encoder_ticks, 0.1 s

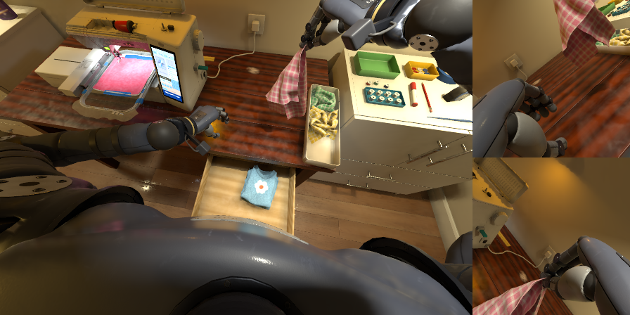R joints 83 51 -65 125 56 -59 45, 531 -81 570, 37 25 -89, 74 50 45, 0, tips 16 48 124, 23 55 127, 7 46 125, -12 47 121, -27 49 109. L joints 33 63 -65 139 6 -50 70, 430 127 327, 29 -27 -92, -87 32 -37, 40, tips 15 -20 124, 21 -74 125, 4 -75 125, -12 -75 122, -27 -77 109. Torso joints 658. Base. Camera 110 11 802, 41 8 -91, 19 -98 0
2993,2631,1312,3468,2690,1373,2555,0,16,48,124,23,55,127,7,46,125,-12,47,121,-27,49,109,2423,2767,1312,3627,2114,1480,2846,40,15,-20,124,21,-74,125,4,-75,125,-12,-75,122,-27,-77,109,658,0,0,2048

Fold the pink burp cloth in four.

3003,2622,1299,3477,2655,1341,2603,0,20,82,103,19,31,115,5,37,120,-12,47,121,-27,49,109,2356,2733,1335,3640,1992,1432,2931,40,15,-19,124,21,-74,125,4,-75,125,-12,-75,122,-27,-77,109,659,0,0,2048
